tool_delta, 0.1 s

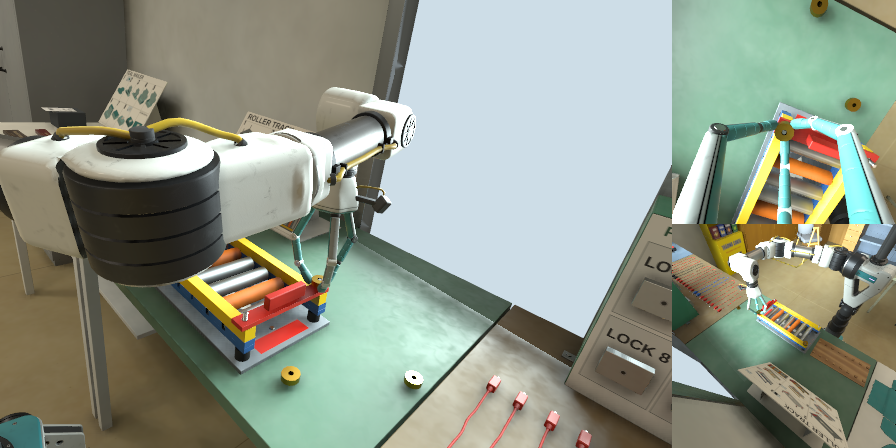R 28 361 592, 0 100 0, -77 0 -64, 23, tips 0 -17 198, 16 9 199, -15 11 199. Base. Camera 453, 6 38 92, 99 -16 0

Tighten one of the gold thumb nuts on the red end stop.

R499499499500500571485t500513496i481491493m517485493 B500500500
